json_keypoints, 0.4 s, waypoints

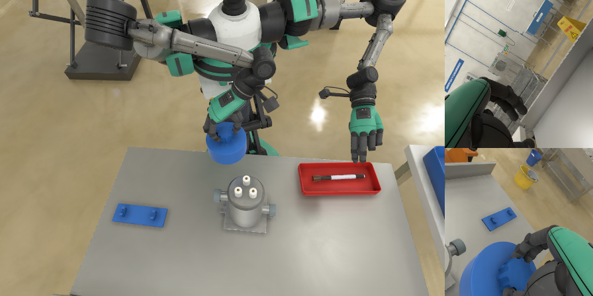R 376 -130 326, 1 0 -100, 1 -100 0, 35, tips 15 22 124, 24 71 125, 6 73 125, -10 43 56, -22 41 51. L 515 223 250, 58 0 -82, -68 56 -48, 32, tips 15 -23 125, 24 -70 125, 6 -70 125, -10 -40 66, -22 -39 59. Base. Camera 775 -201 870, -55 8 -83, 26 96 -8
{"right": {"points": [374.7, -129.8, 446.2, 375.4, -102.2, 326.2, 376.0, -157.2, 326.2], "thumb": [15.0, 22.2, 124.1], "index": [24.1, 71.3, 125.1], "middle": [5.5, 73.0, 125.2], "ring": [-10.5, 43.0, 55.9], "little": [-21.8, 41.5, 51.1]}, "left": {"points": [446.0, 222.3, 348.0, 497.6, 237.2, 237.6, 532.8, 208.0, 262.4], "thumb": [14.8, -23.2, 124.7], "index": [24.0, -70.4, 125.1], "middle": [6.3, -70.2, 124.9], "ring": [-9.8, -40.2, 65.9], "little": [-21.5, -39.3, 59.5]}, "base": [0.0, 0.0, 0.000]}

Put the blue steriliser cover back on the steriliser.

{"right": {"points": [418.3, -124.1, 461.9, 408.0, -106.6, 341.9, 429.3, -140.9, 341.9], "thumb": [17.0, 49.2, 116.1], "index": [22.2, 57.3, 121.7], "middle": [5.7, 58.4, 120.5], "ring": [-10.6, 42.7, 55.9], "little": [-21.1, 40.6, 51.7]}, "left": {"points": [446.5, 222.2, 348.5, 498.1, 237.1, 238.1, 533.4, 207.8, 263.0], "thumb": [14.9, -23.3, 124.7], "middle": [6.3, -70.7, 125.1], "ring": [-9.9, -40.1, 65.3], "little": [-21.5, -38.9, 59.7]}, "base": [0.1, 0.1, 0.000]}
